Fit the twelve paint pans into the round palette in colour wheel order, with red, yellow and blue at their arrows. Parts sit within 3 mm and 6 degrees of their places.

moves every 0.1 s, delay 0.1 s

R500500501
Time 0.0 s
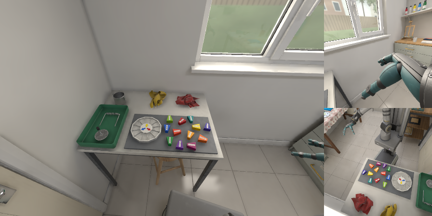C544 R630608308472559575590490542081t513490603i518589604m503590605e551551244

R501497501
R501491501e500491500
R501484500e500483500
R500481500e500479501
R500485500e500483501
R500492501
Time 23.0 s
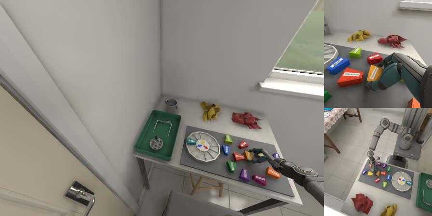C543 R621667331442577527542500591030t513509605i513567606m505537558e607594234

R500499501t499515498m500500497
R500493500t499516498i501484497
R500484501
R499475501t501516498m500500498
R496470503
R487474507500502500500
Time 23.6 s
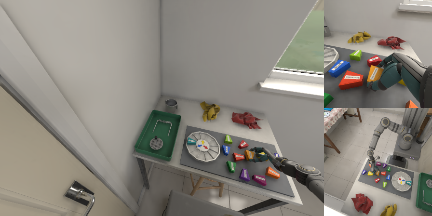C543 R621662331442577526542500591029t512509605i512567605m505537555e605589234

R477482513500505500500m500501498
R464489521500508500500
R455493526500510500500
R448495529500511500500
R446497530500512500500
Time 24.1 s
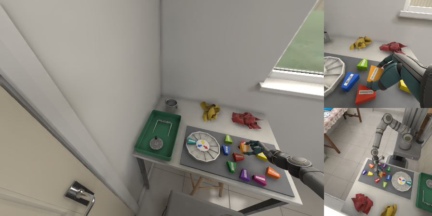C543 R608655339445577532551500586030t512509605i512566605m505538553e600580237

R446500531500512500500
R446503531500512500500
R447505530500512500500
R450507528500512500500
R457507524500510500500
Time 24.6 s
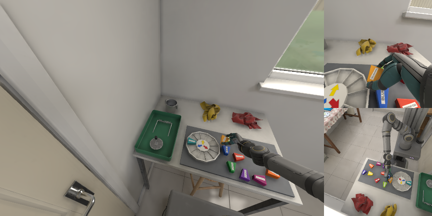C543 R585656352452578541565500576030t512509605i512566605m505538553e596572252

R465506520500508500500
R477504514500506500500
R486502508
R493501504
hold
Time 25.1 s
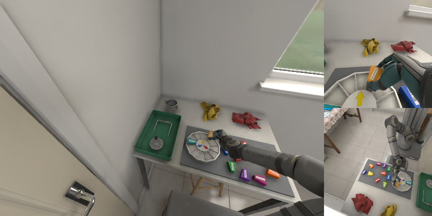C543 R573658359456578546573500569030t512509605i512566605m505538553e593571262

hold
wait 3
R500501501500501500500
R500504501
R500506501
R501506501500501500500
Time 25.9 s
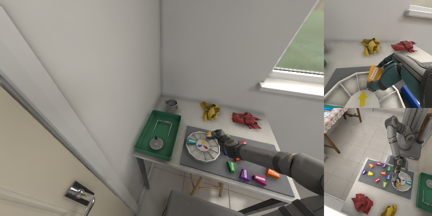C543 R573659359457578546573500568030t512509605i512566605m505538553e594572263

R500506500
R500507500
R500507500
R501507500
R500507500
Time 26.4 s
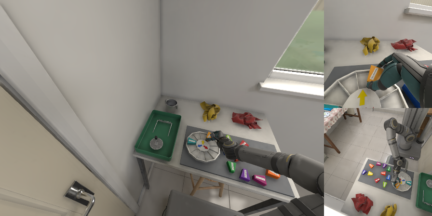C543 R573662360457578546574500568030t512509605i512566605m505538553e595575264

R500507500
R500507500
R500506500
hold
hold
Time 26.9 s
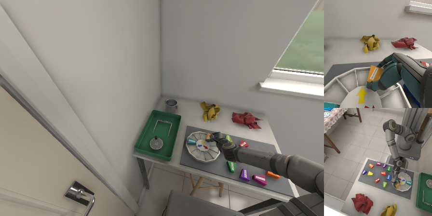C543 R573665360457578546574500568030t512509605i512566605m505538553e597577265

hold
R500501501t501509499i501491499
Rt500501500i500499500
Rt500499500i500501500
Rt500499500i500502500
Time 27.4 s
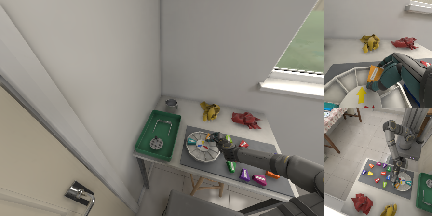C543 R573665360457578546574500568032t512508604i512567605m505538553e597577265

Rt500498500i500502500
Rt500498500i500502500
Rt500495500i500506500m500499503
Rt500497500m500500505
Rt501499500m500500505
R500497500m500500505
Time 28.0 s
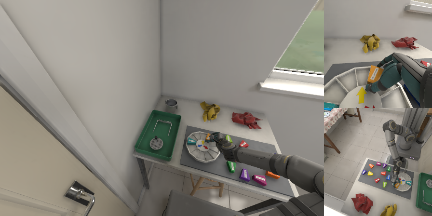C543 R573665360457578546574500568040t512503605i512574605m505537557e597577266

R500491500m500500504
R504486499m500500503
R509483497500501500500m500500502
R521483493500503500500
R534485489501504500500
